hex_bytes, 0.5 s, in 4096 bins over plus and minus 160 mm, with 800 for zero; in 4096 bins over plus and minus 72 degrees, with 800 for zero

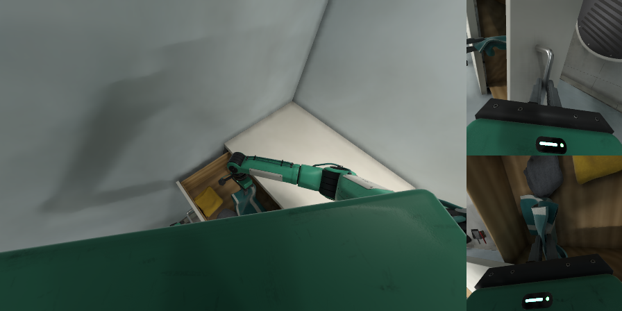R 58 836 305, 20 94 -27, -58 34 74, 9. L -191 893 151, 59 66 45, -52 75 -42, 12. Base. Camera 1610, 0 85 53, 100 0 0

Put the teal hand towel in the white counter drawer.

7EBC8FA6178D7FF804F477FE8037FE800800800F27800800800
